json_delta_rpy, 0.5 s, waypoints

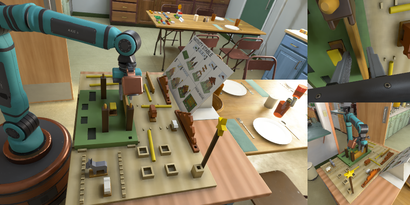R 659 -124 1028, 4 -14 -99, 97 26 0, 30. Base. Camera 735 -804 1530, 5 80 -60, 99 4 14

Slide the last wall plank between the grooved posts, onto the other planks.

{"arm": {"position": {"x": 25.7, "y": 43.9, "z": 41.7}, "rotation": {"roll": 1.6, "pitch": 0.3, "yaw": 0.0}}, "base": {"forward": 0.0, "left": 0.1, "turn_left": 0.0}}
